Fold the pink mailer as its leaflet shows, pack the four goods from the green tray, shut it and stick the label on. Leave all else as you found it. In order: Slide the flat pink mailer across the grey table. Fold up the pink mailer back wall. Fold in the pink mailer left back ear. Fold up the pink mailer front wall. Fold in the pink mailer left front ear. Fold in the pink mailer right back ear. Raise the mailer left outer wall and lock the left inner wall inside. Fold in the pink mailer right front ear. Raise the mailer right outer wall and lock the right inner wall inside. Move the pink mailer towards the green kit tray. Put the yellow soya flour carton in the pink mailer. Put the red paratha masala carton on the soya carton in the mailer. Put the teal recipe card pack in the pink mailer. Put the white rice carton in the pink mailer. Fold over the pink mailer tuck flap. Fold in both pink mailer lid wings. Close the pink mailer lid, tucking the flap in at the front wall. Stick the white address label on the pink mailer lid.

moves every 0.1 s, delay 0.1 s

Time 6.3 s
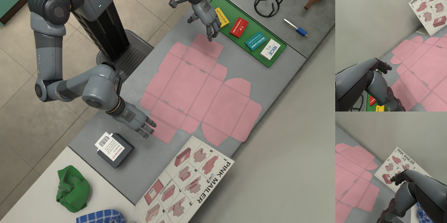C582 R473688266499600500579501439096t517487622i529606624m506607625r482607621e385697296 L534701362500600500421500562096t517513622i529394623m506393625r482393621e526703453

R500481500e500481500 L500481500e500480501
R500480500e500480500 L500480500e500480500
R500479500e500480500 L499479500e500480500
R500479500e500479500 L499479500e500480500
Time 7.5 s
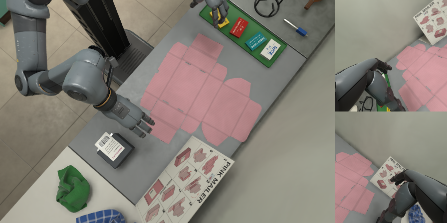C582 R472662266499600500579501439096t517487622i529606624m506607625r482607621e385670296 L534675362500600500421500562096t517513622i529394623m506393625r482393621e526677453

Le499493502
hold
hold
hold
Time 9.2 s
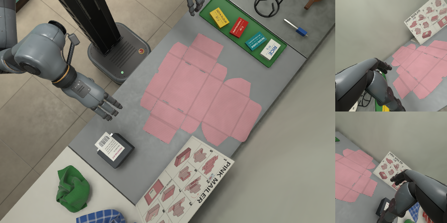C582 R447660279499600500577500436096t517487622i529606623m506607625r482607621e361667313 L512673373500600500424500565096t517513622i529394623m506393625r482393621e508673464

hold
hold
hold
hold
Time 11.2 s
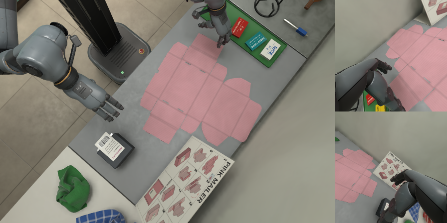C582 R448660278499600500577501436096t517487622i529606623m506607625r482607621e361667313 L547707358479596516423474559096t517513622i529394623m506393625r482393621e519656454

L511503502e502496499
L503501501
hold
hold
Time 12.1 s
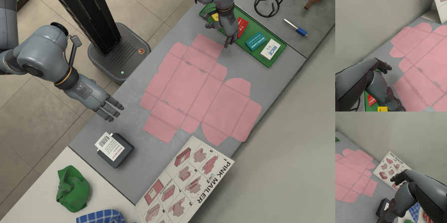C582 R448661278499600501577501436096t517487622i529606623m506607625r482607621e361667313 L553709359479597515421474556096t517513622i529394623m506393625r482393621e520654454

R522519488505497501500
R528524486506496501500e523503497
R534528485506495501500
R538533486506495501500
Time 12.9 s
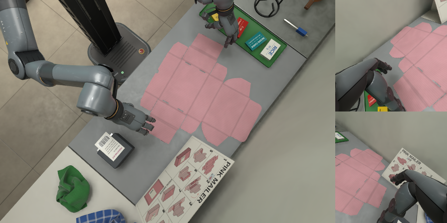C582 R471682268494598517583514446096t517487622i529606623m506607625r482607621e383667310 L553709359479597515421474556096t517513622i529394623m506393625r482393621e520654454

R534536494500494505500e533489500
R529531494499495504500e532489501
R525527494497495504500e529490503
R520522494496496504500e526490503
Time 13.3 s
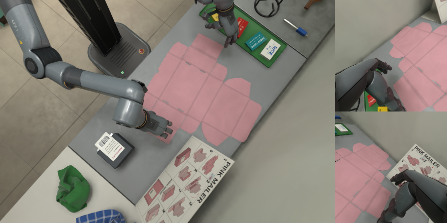C582 R488700264485597519587522455096t517487622i529606623m506607625r482607621e398662310 L553709359479597515421474556096t517513622i529394623m506393625r482393621e520654454

R514518494496497504500e521491503
R510513494497498503500e516492504
R507508495497498502500e512494503
R503504496
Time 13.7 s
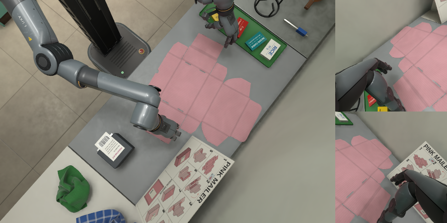C582 R495708261478597513587526458096t517487622i529606623m506607625r482607621e408658311 L553709359479597515421474556096t517513622i529394623m506393625r482393621e520654454

hold
R500500500499500500500
hold
hold
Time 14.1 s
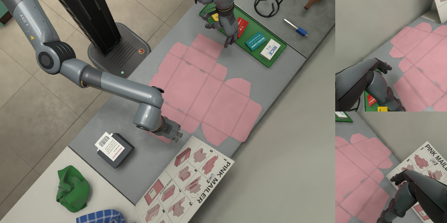C582 R495709260477597511587526459096t517487622i529606623m506607625r482607621e410657312 L553709359479597515421474556096t517513622i529394623m506393625r482393621e520654454

R501519498499500497500 L502518499500499500500
R501538496498501495500 L504536499500498500500
R501548496498502494500 L504545499500498500500
R502546496497501494500 L504543498500498499500
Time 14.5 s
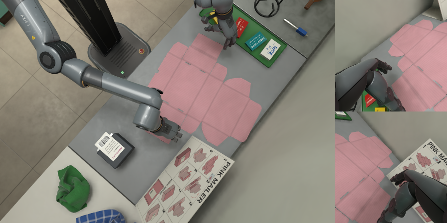C582 R496714260479597510588523458096t517487622i529606623m506607625r482607621e410660313 L554714359479597515421474555096t517513622i529394623m506393625r482393621e518657452

R502546496497501494500 L504543499500498499500
R502544496497501494500 L504540499500498500500
R501533498498501496500 L502531500
R501523499 L501523500
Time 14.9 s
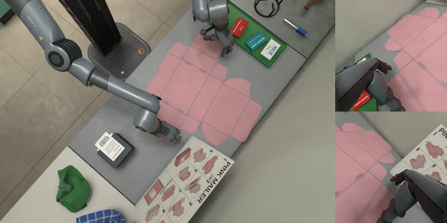C582 R496735258488599507588514455096t517487622i529606623m506607625r482607621e413666318 L556733358478597514419474553096t517513622i529394623m506393625r482393621e515664448

R500517499499500499500 L501517500e497503496
R500514501 L500514500
R499508500 L500508501
hold
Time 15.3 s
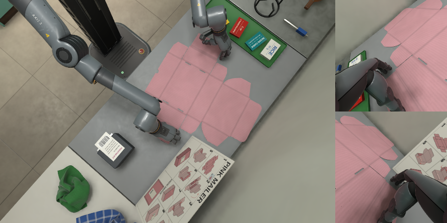C582 R497745257490599505589511455096t517487622i529606623m506607625r482607621e418666322 L556743358478597514419474553096t517513622i529394623m506393625r482393621e513666445

hold
hold
R500503500 L500503500
R500505500 L500505500
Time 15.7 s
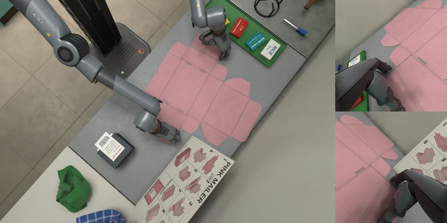C582 R497746257491599505589511455096t517487622i529606623m506607625r482607621e419665322 L556744358479597514419474553096t517513622i529394623m506393624r482393621e513666445

hold
L499505501
hold
Lm500499501
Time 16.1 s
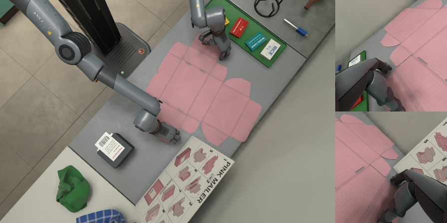C582 R496747257491599504589510455096t517487622i529606623m506607624r482607621e420665323 L556744358479597513419475553096t517513622i529394623m506393624r482393621e512667445

R501502501
R500503507 L497504502
R500503514 L494503504
R497503516 L491503506
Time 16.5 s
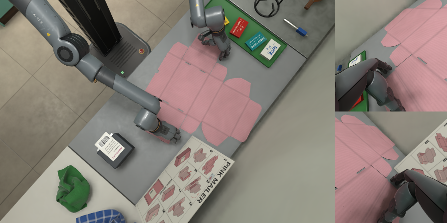C582 R497747258491600504589510455096t517487622i529606623m506607624r482607621e418666322 L556744358480597513419476553096t517513622i529394623m506392625r482393621e512667446

R494503517 L490503507
R490503518501501501500 L490503509501501502500m500503501
R486503518501502501500m500498501 L490503512m500504501
R482503517501502501500m500497501e469512498 L489503513501502501500m500505501
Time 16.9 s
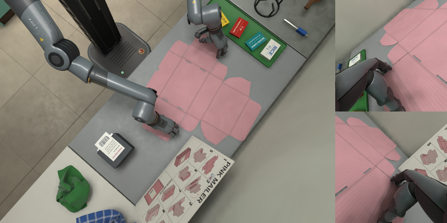C582 R495747265491600504588509454096t517487622i529607623m506609624r482607621e406674321 L552744361480597513419476553096t517513622i529394623m506389624r482393621e513668450

R481503517501502501500 L488503513
R482503517502502501500m500496501 L488503513501502502500m500506501
R481503517502502501500m500496501 L489502514501502502500
R478503520501502501500i500499500 L487503516501502502500m500505501
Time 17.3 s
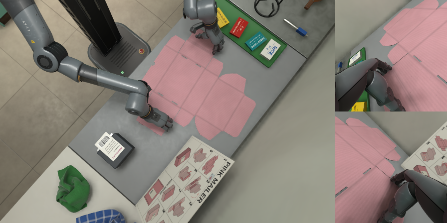C582 R487747273492600505587509451096t517487622i529607623m506609624r482607621e393679321 L547744367480597514421476556096t517513622i529394623m506392624r482393621e513668457

R474503525501503501500m500495501 L484503518501503501500
R472503527501503502500 L482503520501503501500
R472503526501503502500 L482502520501503502500e500495522
R473503526502503501500 L483502520501503502500e500494521
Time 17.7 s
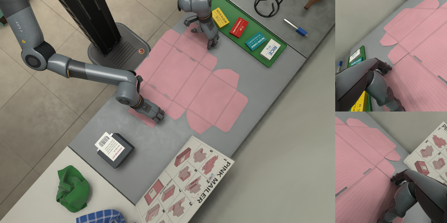C582 R477747283492600504585509448096t517487622i529606623m506608624r482607621e379684325 L541744374481597515423476559096t517513622i529394623m506394625r482393621e512668466

R473503526502503501500m500496501 L483503519501503501500e498495520
R473503525501503502500i500499500 L483503519501503501500m500502501
R474503525501503502500 L483503519501503502500m500501501
R477503522501503502500 L486503517501502502500
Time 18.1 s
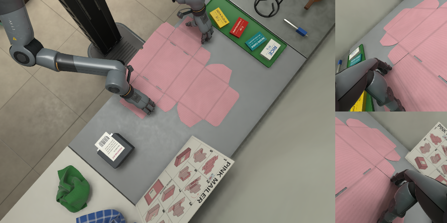C582 R466747294493600505583509444096t517487622i529605623m506607624r482607621e366687330 L534744382482597516426476563096t517513622i529394623m506394625r482393621e511665475

R481503518501503502500i500501500m500496501 L488503514501502502500m500502500
R483503516502502501500i500498501 L489503512
R483503516502502501500i500501500 L489503512501502501500
R482503517501502502500e483498508 L488503513
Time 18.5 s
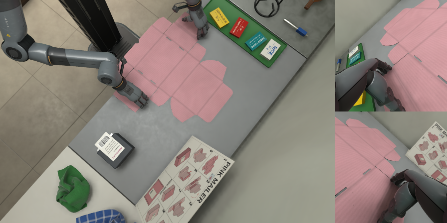C582 R459747302493600505581509441096t517487622i529605623m506607624r482607621e357688335 L529744388482597516428476565096t517513622i529394623m506393624r482393621e510664481

R483503517501502502500e485498507 L489503512501501502500m500502501
R489503511 L493503508501501502500
hold
L499503501
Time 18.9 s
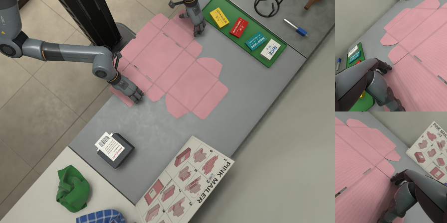C582 R453747307493600505579509440096t517487622i529606623m506607625r482607621e351688339 L526744392482597516429476566096t517513622i529394623m506392624r482393621e509662486

Rm500496501 Lm500503501
R499502500 L500501501501500501500
R499494498504500506500 L506490498498500499500
R501484499507500509500 L513477495495500497500
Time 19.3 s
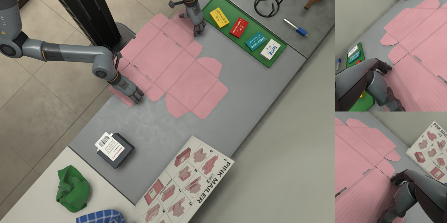C582 R453747307492599506579510440096t517487622i529606623m506606625r482607621e351687339 L526744392482597516429476566096t517513622i529394623m506394625r482393621e509662486

R506481509506500507500m500499500 L515474493492499494500m500499500
R508485522503499503500m500503499 L514479494489499492500
R509489536500498499500 L511484495487498491500
R511492545497497497500 L510486496486498490500
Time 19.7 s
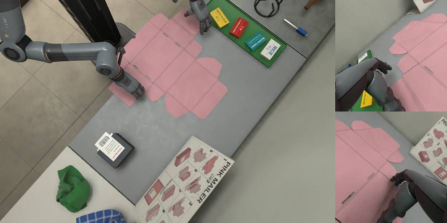C582 R456740313484598513579521442096t517487622i529606623m506605625r482607621e355687335 L533734388492600502427492568096t517513622i529394623m506394625r482393621e508659490

R513496549496496496500 L510488496485498489500
R514498549497497495500 L511489495485497489500e485511512
R516501548498497495500 L511490494485497491500
R518503547497497495500 L511491493485498492500
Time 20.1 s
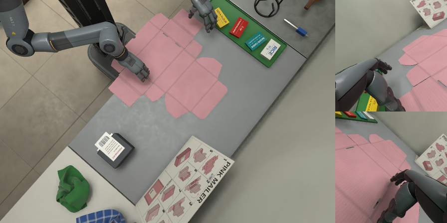C582 R462738334490599507582513445096t517487622i529606623m506607624r482607621e357692342 L538728385508598480425519563096t517513622i529394623m506394625r482393621e503662496

R519506546497498496500e515510516 L512492493486500495500
R521508546498498496500 L513493493486501499500
R523510545498498496500 L515494492486503503500
R521511542498498496500 L515495492487504507500
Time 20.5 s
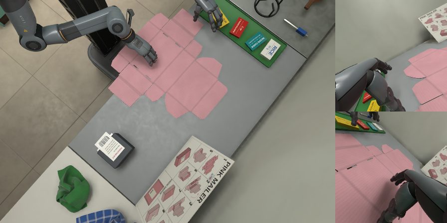C582 R470741352495600503584506447096t517487622i529606623m506607624r482607621e363696350 L543725382513592462426534558096t517513622i529394623m506394625r482393621e496669498

R513511526 L516495491487505510500
R504512508500499499500 L517495490487506511500
R500512499 L516496489487507511500
R499511498 L516499488488506512500
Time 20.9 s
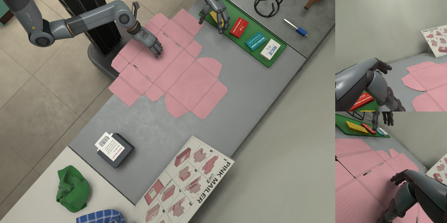C582 R476746363498600501586502448096t517487622i529606623m506607624r482607621e369699355 L549722377497583445426535557096t517513622i529394623m506394625r482393621e497670496

R499507499 L516502486490505513500
L517505485492505515500
R500503500 L519510484495505516500
L520513482497504517500
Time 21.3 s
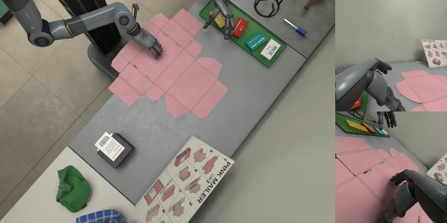C582 R476748363499600500586501448096t517487622i529606623m506607624r482607621e368699356 L556723370473570434424527559096t517513622i529394623m506394625r482393621e505667487

Rm500501501 L519514481497504517500
L518515482498504517500
L517514484499503516500
L516514485499503515500
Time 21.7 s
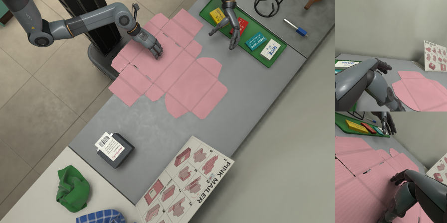C582 R476748363499600500586501448096t517487622i529606623m506606625r482607621e368699356 L562729363454559433423511563096t517513622i529394623m506394625r482393621e515663468

L511509489499502510500
Rm500502500 L506502494
L503501500500500500500
L502501502500500500500
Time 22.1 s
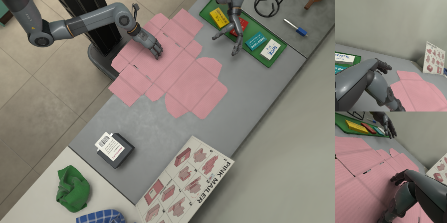C582 R476748363500600500586500448096t517487622i529606623m506606625r482607621e368699356 L566731358443550434424500565096t517513622i529394623m506394625r482393621e514666450

hold
Rm500502500
R500503500499500498500
R499505500496500493500 L500501500
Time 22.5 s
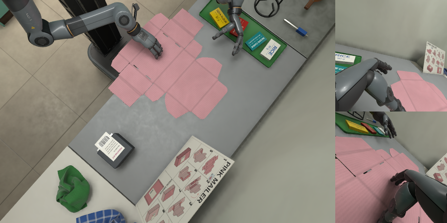C582 R476748363500600500586500448096t517487622i529606623m506607625r482607621e368699356 L567732358443550434424500565096t517513622i529394623m506394625r482393621e513666449

R497504501494500490500
R497503502492500489500
R497504502491500489500m500499500e488498502
R497504501491500489500e489498501
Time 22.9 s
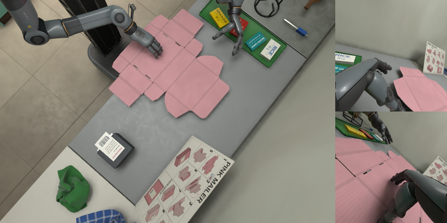C582 R476749363514598489584482449096t517486622i529606623m506609625r482607621e363699357 L567732358443550434424500565096t517513622i529394623m506394625r482393621e513666449

R497504501491501488500m500498500e490498502
R498504502491501488500t500501500
R498504502491500488500t500502501
R498504501491500488500t501502501
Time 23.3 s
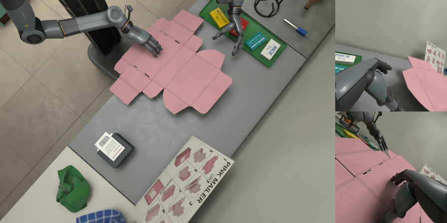C582 R476750364528593477580464452096t516486621i529606623m506607625r482607621e359698358 L567732358444550434424500565096t517513622i529394623m506394625r482393621e513666449

R498504500490500488500
R498504501490500489500
R499503501493500491500 L495501493499500501500
L484501482497500503500
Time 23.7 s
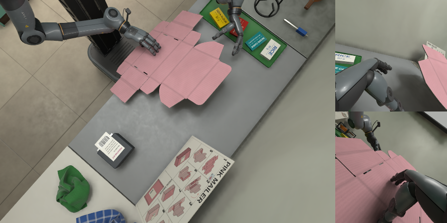C582 R475751364544582463572443460096t517487622i529606623m506607625r482607621e359698357 L567732358444550434424500565096t517513622i529394623m506394625r482393621e513666449

L476501473495500504500
L475501471494500504500
L475502471494500505500
L475502470494500505500
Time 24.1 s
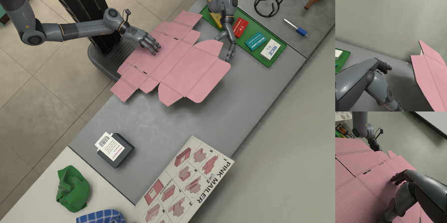C582 R475751364546580462570441461096t517487622i529606623m506607625r482607621e360698357 L558732348441543431424501565096t517513622i529394623m506394625r482393621e511669447

L476501470494500505500
L475501471494500505500
R500500499501500501500 L478497480495500505500
R501499499504500505500t501502501 L483488495495500505500
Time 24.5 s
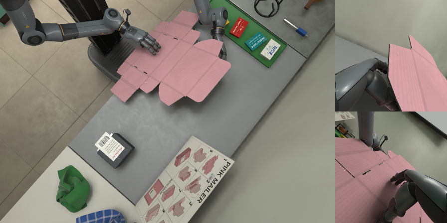C582 R475751364546580462571441460096t517486622i529606623m506607625r482607621e360698357 L547732336438532428424501566096t517513622i529394623m506394625r482393621e506673440

R502498499506500508500 L488482506496500504500
R502498499507500509500 L491485509
R502498498508500510500t500502501 L492491507500500499500
R503499497509500512500t499500500 L493498505503500497500
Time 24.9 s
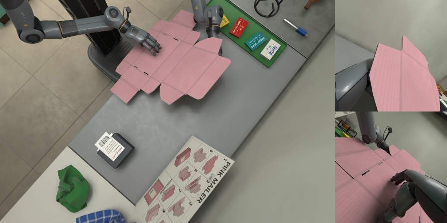C582 R475751364538587469576452456096t518488622i529606623m506607624r482607621e358698359 L541726336436524427425500566096t517513622i529394623m506394625r482393621e508673449

R503500496509500513500 L493503504505500496500
R503502496510500513500t499499500m500501501e508503500 L493506504505500495500
R503503496510500513500e510503497 L493508505505500496500
R502503496510500514500e513502497 L492509506505500496500t501502499
